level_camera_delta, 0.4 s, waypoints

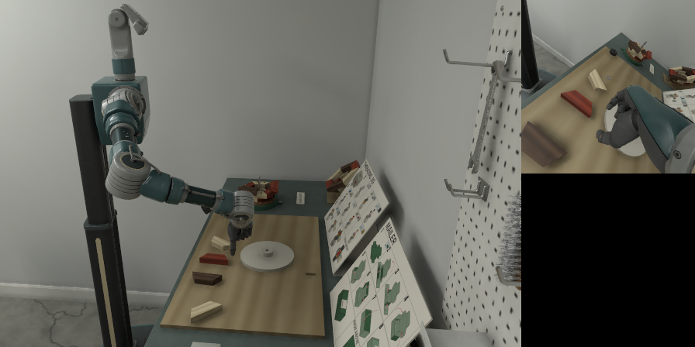R -88 697 1199, -10 99 1, 1 -1 100, 29, tips 15 16 124, 15 77 125, 7 43 74, -10 40 66, -21 39 60. Base. Camera 1648, 0 35 94, 100 0 0

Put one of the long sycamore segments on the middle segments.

R458508360500453492501t500500500i500499500m500500500r500500500l501500499 B500500500
